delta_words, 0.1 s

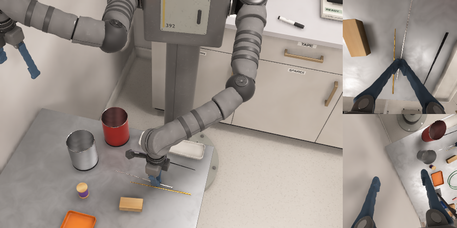R -466 877 912, 0 100 0, 88 0 -47, 124. L -15 1253 711, 0 100 0, 31 0 95, 0. Camera 1267, 3 77 64, 100 -3 0

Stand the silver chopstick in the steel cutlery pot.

R right 0 tipaway 0 L right 40 down 3 near 4 ccw 2 open 1
